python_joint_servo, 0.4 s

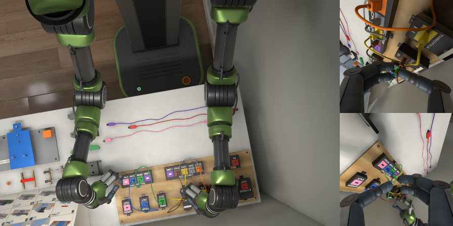R joints 13 22 101 19 -101 -145, 581 -223 111, -15 61 -78, -81 37 45, 13, tips 0 -15 129, 12 15 131, -12 15 131. L joints -10 36 71 12 -82 -137, 676 6 77, -23 -57 -79, 87 24 -43, 9, tips 0 13 128, 12 -13 129, -12 -15 130. Torso joints 575. Base. Camera 461 -22 1401, -7 2 -100, 18 98 0
right.servo_j([0.233, 0.390, 1.757, 0.328, -1.761, -2.527])
right.gripper.move(0.013)
right.move_thumb(0.000, -0.015, 0.129)
right.move_index(0.012, 0.015, 0.131)
right.move_middle(-0.012, 0.015, 0.131)
left.servo_j([-0.177, 0.635, 1.244, 0.215, -1.424, -2.398])
left.gripper.move(0.009)
left.move_thumb(0.000, 0.013, 0.128)
left.move_index(0.012, -0.013, 0.129)
left.move_middle(-0.012, -0.015, 0.130)
torso.move(0.575)
base.move(0.000, 0.000, 0.000)

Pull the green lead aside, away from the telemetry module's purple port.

right.servo_j([0.233, 0.390, 1.756, 0.326, -1.756, -2.534])
right.move_thumb(0.000, -0.016, 0.129)
left.servo_j([-0.268, 0.478, 1.657, 0.085, -1.551, -2.416])
left.gripper.move(0.020)
left.move_thumb(0.000, 0.019, 0.129)
left.move_index(0.012, -0.019, 0.130)
left.move_middle(-0.012, -0.018, 0.131)
